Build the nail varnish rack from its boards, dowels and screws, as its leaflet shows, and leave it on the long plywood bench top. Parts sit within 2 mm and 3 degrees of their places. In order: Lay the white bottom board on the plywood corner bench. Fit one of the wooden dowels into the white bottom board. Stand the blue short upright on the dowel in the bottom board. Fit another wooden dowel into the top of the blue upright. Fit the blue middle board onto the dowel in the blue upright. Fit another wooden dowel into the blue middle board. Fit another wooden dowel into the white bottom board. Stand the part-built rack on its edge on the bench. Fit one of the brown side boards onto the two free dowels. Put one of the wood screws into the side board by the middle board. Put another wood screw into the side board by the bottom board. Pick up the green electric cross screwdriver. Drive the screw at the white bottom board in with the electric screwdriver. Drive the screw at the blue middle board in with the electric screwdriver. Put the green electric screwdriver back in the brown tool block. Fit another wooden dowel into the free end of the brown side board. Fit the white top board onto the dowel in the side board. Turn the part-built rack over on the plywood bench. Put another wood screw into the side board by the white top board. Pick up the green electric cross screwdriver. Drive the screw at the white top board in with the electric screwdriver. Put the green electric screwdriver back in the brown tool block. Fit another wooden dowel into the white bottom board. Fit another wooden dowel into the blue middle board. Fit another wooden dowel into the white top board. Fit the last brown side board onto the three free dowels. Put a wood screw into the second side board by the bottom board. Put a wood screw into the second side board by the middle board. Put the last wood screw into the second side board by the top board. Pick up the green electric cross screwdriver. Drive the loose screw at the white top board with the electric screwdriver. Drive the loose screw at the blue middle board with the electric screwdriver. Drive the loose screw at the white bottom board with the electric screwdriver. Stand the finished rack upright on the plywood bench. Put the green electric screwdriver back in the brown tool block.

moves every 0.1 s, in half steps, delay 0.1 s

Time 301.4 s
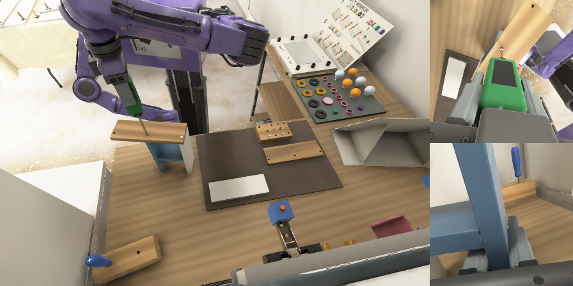C556 R443681347491500400400500509020e376639402 L443599349499600499467501594046e521573366

L500522497
L500522497
L500522497
hold
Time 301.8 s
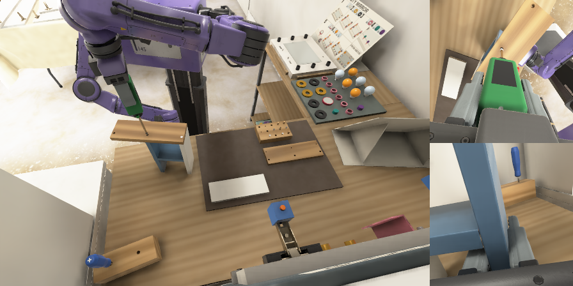C556 R443681347491500400400500509020e376639402 L443599349499600499467501594046e521573366

hold
L500522497
hold
hold
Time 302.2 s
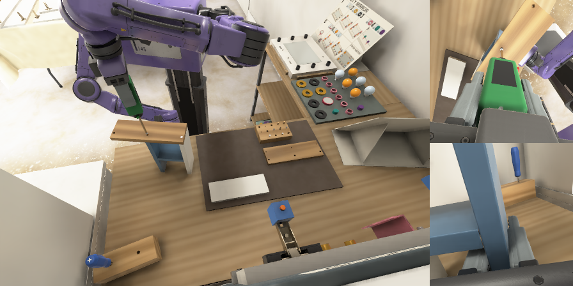C556 R443681347491500400400500509020e376639402 L443600349499600499466501594046e521573366

L500522500
hold
hold
L500522497
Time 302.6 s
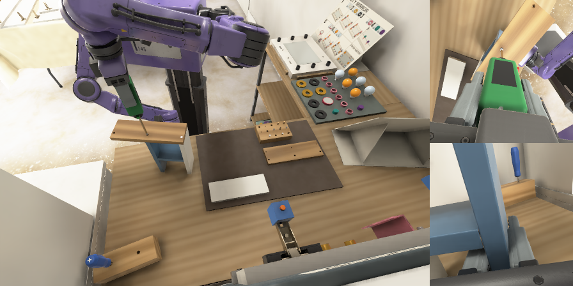C556 R443681347491500400400500509020e376639402 L443600349499600499466501594046e521573366

hold
hold
hold
hold
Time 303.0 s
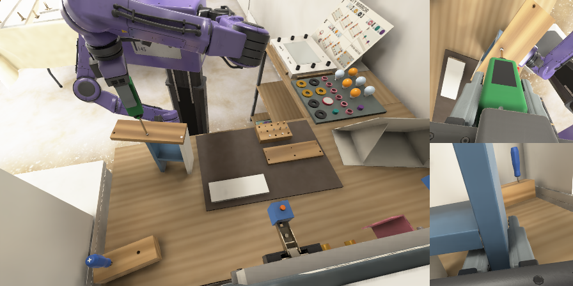C556 R443681347491500400400500509020e376639402 L443600349499600499466501594046e521574366

L498520499
L500520500
hold
L501522498
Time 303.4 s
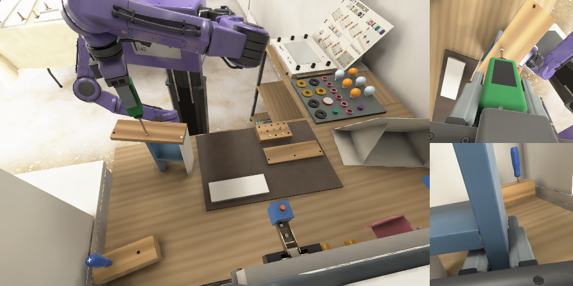C556 R443681347491500400400500509020e376639402 L443601349499600499466501594046e521574365

hold
hold
hold
L500522497
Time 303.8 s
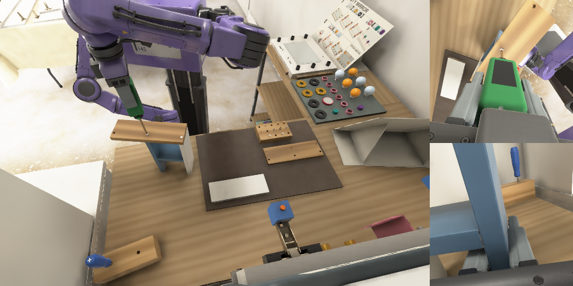C556 R443681347491500400400500509020e376639402 L443601349499600499466501594046e521574365

hold
hold
hold
L498522499
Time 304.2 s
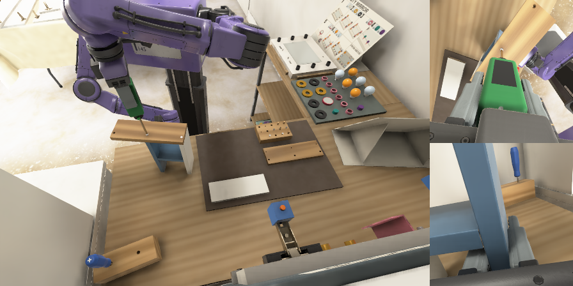C556 R443681347491500400400500509020e376639402 L443601349499600499466501594046e521574365

hold
R503500500
L500522497
hold
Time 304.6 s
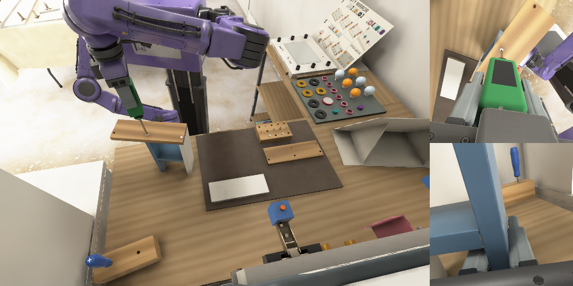C556 R443681347491500400400500509020e376639402 L443601349499600499466501594046e521574365

L501522498
L501522498
hold
L500522497
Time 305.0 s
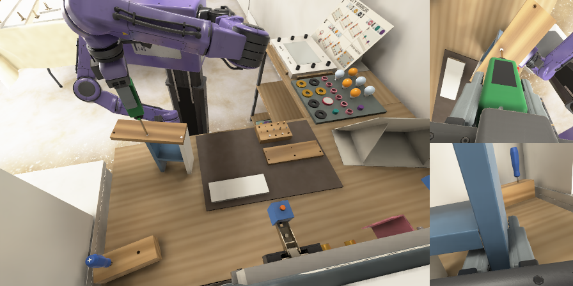C556 R443681347490500400400500510020e376639402 L443602349499600499466501594046e521574365

L500524497
hold
hold
hold
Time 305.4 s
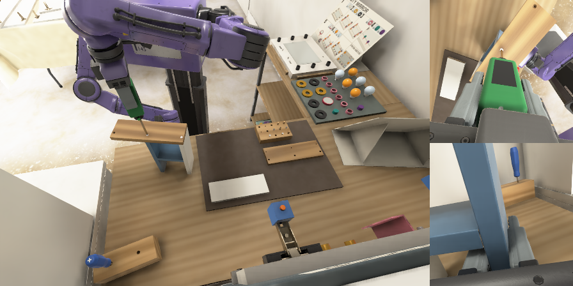C556 R443681347490500400400500510020e376639402 L443602349499600499466501594046e521575365

L500524497
hold
hold
hold
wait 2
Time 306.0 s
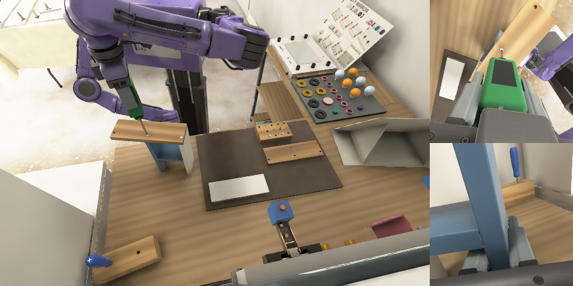C556 R443681347490500400400500510020e376639402 L443602349499600499465501594046e521575365

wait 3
R503500500500496500530 L500512497
L501498498
L502476497
R500500500 L506452495
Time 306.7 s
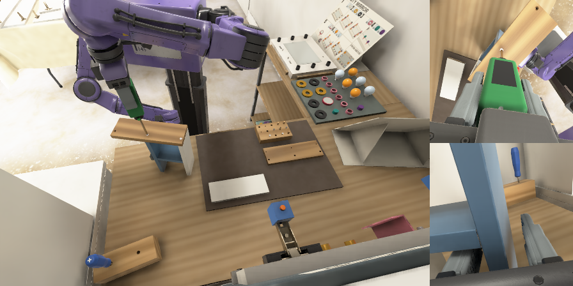C556 R443681348491499400400500509050e376639402 L443602349499600500467500594046e521575365

R501500518 L518430489498498503500
R503500540 L536428482494496505500
R506500559e494518515 L562454467491494506500
R508500566 L584488451488492506500
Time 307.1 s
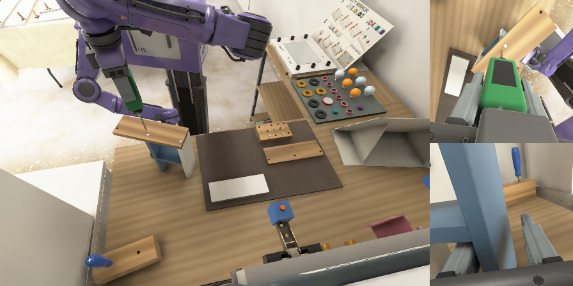C556 R444681351492500400400500508050e376639403 L447592347498600498466501594046e522569367

R507502570 L602524437485492506500
R507502570502498501500 L613548429485492506500
R510502570503492502500 L618562429485492506500
R513498570508486503500 L619570431487490508500
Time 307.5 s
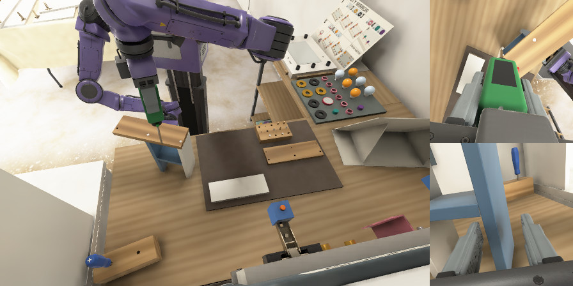C556 R445681363493500400400500507050e375643406 L464596336494599490462507592046e536573371

R516498562509482504500 L617572433487490508500
R514498551511480506500 L617574433487490508500
R510500530 L617574430486492505500
R505500514503492502500 L617574430488492506500
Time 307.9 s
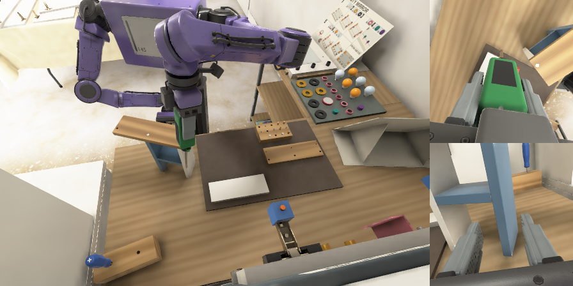C556 R447681373503506400400497497050e372644407 L484608325490598482456512589046e553583378

L616568432489494504500
R500500500 L613562435489494504500
L596548445489494504500
L574536458
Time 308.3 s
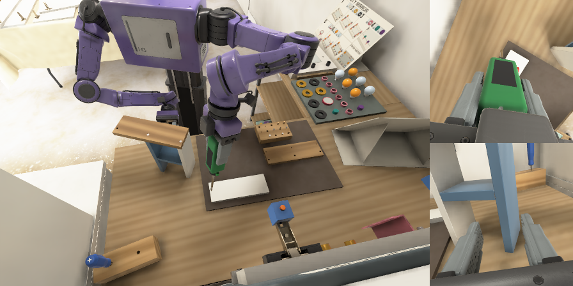C556 R448681374505507400400496495050e371643407 L503620313488596475453516587046e563590386

L544518475
L520506490497498500500
hold
L499498502
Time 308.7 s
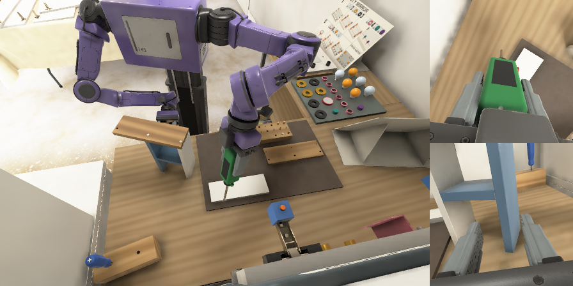C556 R448681374505507400400496495050e371643407 L511624309487595472451518585046e566592390

hold
hold
B500500497
B500500488
B500500473
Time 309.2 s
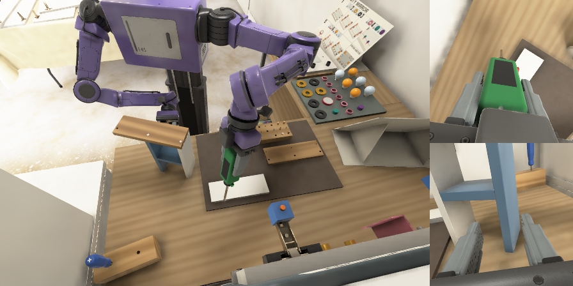C556 R448681374505507400400496495050e371643407 L511624309487595472451518585046e566592390

L494496501 B500500458
R494500501 B500500446
L493496500 B500500436
B500500429
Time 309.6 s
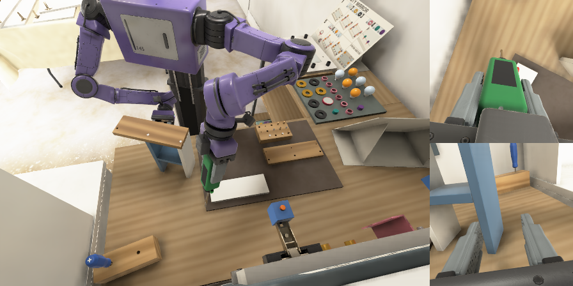C556 R438681375494507400400496506050e366643416 L494624303484595474460518590046e557592378

B500500424
L499496502 B500500423
B500500423
B500500427
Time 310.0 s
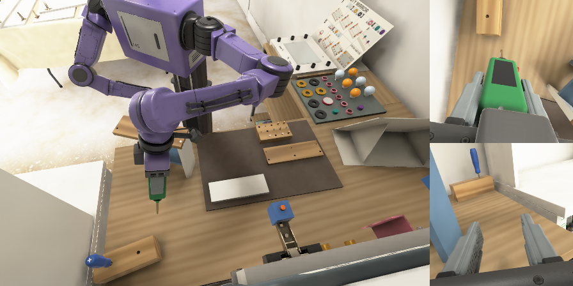C556 R419681379473507404404496527050e357643435 L458624298479595478480518596046e536592357

B500500433
L500498503 B500500443
B500500454
L503498502 B500500467
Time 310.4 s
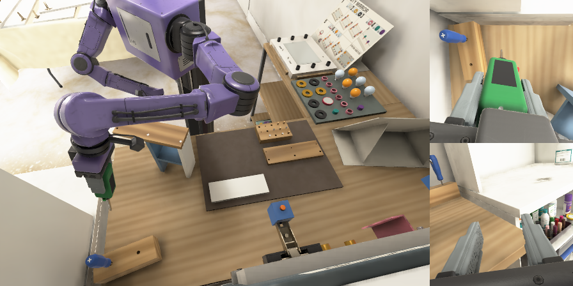C556 R403681387455507411411496545050e353643454 L425624299475595482499518598046e514592343

R503500500 L504498501 B500500482
L506498499
hold
L506496499
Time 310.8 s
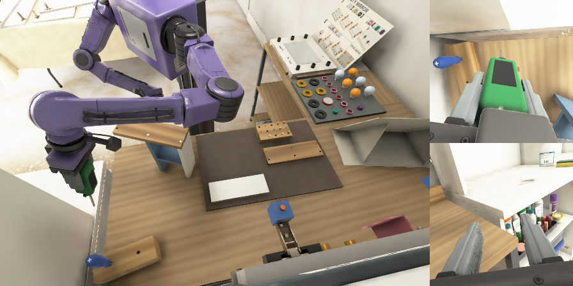C556 R398681391449507414414496551050e353643460 L415624302474595484506518598046e506592339

hold
hold
hold
hold
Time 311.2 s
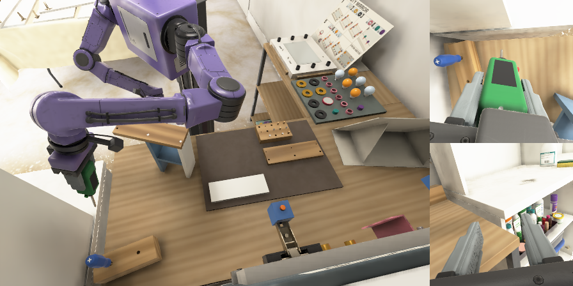C556 R399681390449507414414496551050e353643460 L416624301474595484505518598046e506592339

hold
L511502486502496497500
L520506467505490496500
L533508442509484492500
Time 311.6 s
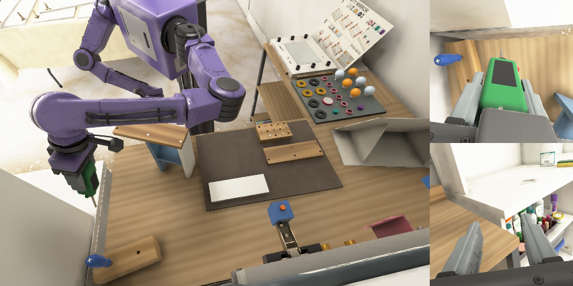C556 R399681391449506414414496551050e353643460 L417624300475595484505517598046e506592339

L543510425510478490500
L557510403514472485500
L567512387516464482500
L574516378521458478500
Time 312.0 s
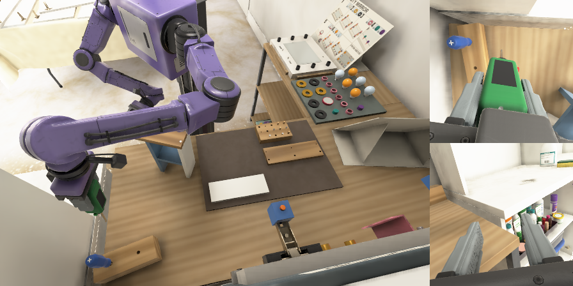C556 R399681390449507414414496551050e353643460 L425626287483598489492510599046e504592338

L571526381521456478500
L558544406517462480500
L539558434511472486500
L522564467
